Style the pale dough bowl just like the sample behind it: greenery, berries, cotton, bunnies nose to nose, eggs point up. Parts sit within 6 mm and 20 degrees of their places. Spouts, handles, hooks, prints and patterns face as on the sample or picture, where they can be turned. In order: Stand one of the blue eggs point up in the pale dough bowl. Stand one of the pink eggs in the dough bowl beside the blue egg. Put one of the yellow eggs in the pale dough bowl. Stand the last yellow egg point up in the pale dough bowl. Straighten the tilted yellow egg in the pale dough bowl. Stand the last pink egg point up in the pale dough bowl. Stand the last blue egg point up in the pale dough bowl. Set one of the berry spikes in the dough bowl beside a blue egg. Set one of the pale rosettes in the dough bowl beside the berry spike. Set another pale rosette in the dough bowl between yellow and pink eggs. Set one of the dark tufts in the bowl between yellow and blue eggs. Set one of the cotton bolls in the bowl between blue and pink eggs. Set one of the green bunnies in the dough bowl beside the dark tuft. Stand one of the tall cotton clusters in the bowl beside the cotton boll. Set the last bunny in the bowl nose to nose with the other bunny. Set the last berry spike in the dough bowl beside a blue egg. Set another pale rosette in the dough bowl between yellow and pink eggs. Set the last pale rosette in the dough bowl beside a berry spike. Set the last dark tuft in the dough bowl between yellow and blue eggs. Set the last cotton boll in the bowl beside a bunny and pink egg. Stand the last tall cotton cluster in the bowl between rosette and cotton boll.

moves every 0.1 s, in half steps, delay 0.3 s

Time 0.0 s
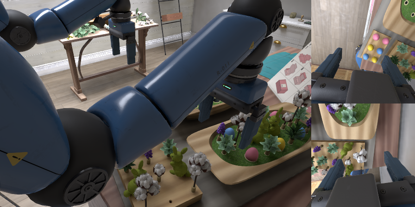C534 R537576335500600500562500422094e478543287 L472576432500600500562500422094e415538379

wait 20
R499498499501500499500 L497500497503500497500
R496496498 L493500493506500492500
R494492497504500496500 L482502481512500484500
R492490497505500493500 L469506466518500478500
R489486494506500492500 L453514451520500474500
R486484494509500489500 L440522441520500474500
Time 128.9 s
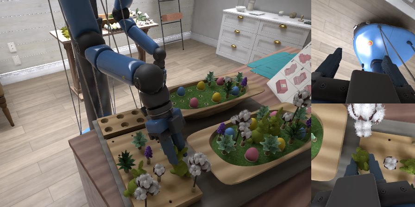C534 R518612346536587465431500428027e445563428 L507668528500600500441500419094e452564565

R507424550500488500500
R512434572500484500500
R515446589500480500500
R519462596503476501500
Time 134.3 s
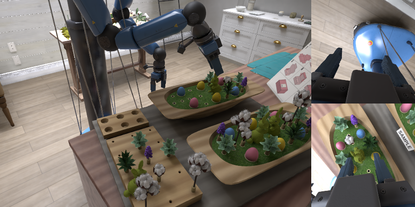C534 R560585432549587506511500401048e458562448 L507668528500600500441500419094e452564565

R453482410500502504500
R452490408500502504500
R452496408498502505500
R451500406
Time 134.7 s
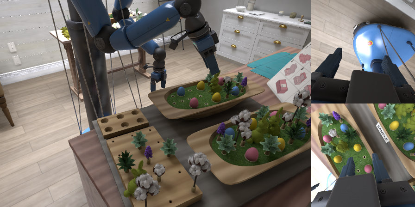C534 R549577413547588505510501400042e457561441 L507667528500600500441500419094e452564565

R452502408499502503500
R451504406500504504500
R451506406500504504500
R452508408498502505500
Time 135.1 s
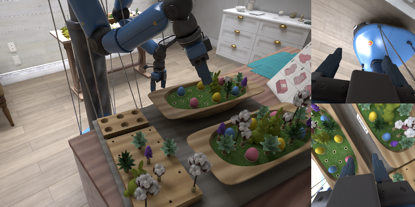C534 R539577393545589504509500400042e455560433 L507668528500600500441500419094e452564565

R452508408498502505500
R452510408
R452510408499502503500
R450510409498502505500
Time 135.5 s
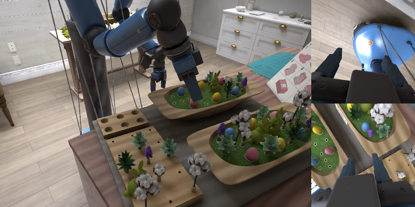C534 R528578372542591503507500400042e453558424 L507667528500600500441500419094e452564565

R450510409498504505500
R452510408
R452510408499502503500
R452512408500502504500
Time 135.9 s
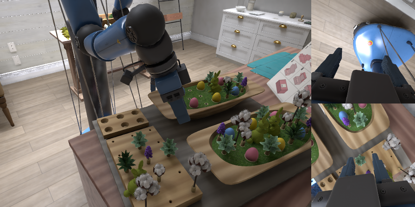C534 R517580352539592502505500400042e451554414 L507667528500600500441500419094e452564565

R453514410498502505500
R455516415498502505500
R460516424
R470514445499502503500
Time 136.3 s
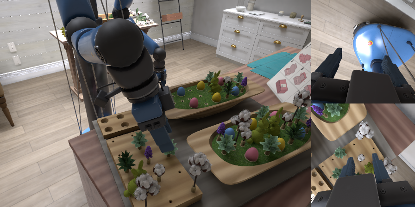C534 R506583331536593502504501400042e449546401 L507667528500600500441500419094e452564565

R483514470
R494508487
hold
hold
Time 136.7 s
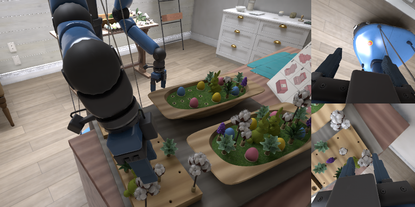C534 R499587317534594502503501400042e448535390 L507667528500600500441500419094e452564565

hold
R501514502498500501497
R501528502
R501534502
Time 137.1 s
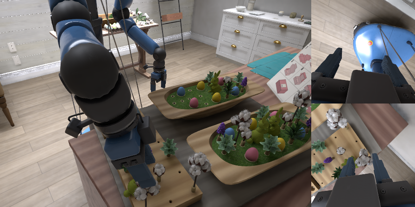C534 R498588316534594501503500400042e448534389 L507668528500600500441500419094e452564565

R500528500
R500516500499502498497
hold
R498498501500500500500
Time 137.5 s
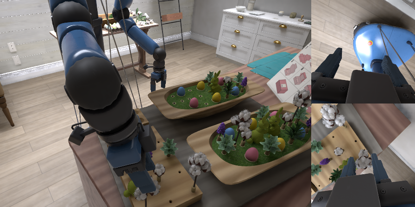C534 R498594316534594501503500400039e448534390 L507667528500600500441500419094e452564565

R498498501500500500497
hold
R500500500500500500497
hold
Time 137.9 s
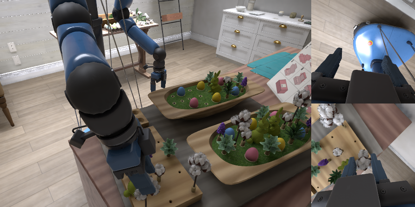C534 R498595316534594500502500400033e447535390 L507667528500600500441500419094e452564565

R500500500500500500497
hold
R501500502500500500497
hold
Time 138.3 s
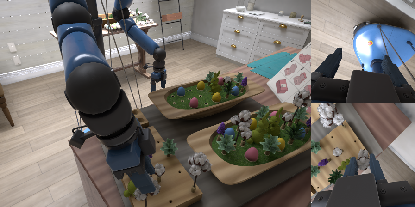C534 R498595316534594500502499400027e447535390 L507668528500600500441500419094e452564565

hold
R500500500500500500497
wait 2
R498500501501500502497
R498500501503498501500
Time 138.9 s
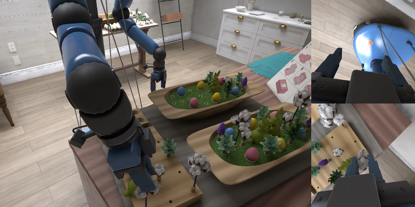C534 R498595316534594500502499400024e447535390 L507667528500600500441500419094e452564565

hold
R500496500
R501486502500500500497
R501470502
R502450504
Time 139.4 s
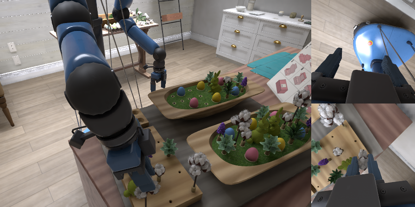C534 R498595316534594501503500400023e448534389 L507668528500600500441500419094e452564565

R504432509500502500500
R518422527500504500500
R530422547501504502500
R545434567501506502500
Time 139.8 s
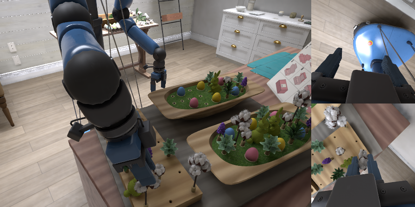C534 R498588317534594501503500400022e448535390 L507667528500600500441500419094e452564565

R553450579500508500500
R556464586502510499500
R557474588502510499500
R559482587502510499500
